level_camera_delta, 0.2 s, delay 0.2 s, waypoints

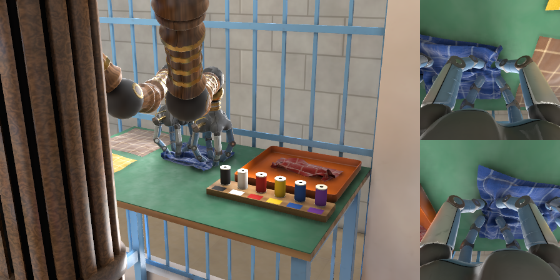R -2 619 1575, 0 100 1, -24 -1 97, 46, tips 0 -31 179, 32 0 179, 0 34 180, -31 0 179. L -138 619 1661, 0 100 1, -97 1 -24, 42, tips 0 31 179, 31 0 179, 0 -31 179, -33 0 180. Base. Camera 618, -1 33 94, 100 2 0

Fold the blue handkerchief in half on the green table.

R500503499500500500492t500508500i492500500m500499499r508500500 L501502499500500499484t500492500i492500500m500509500r501500499 B500500499
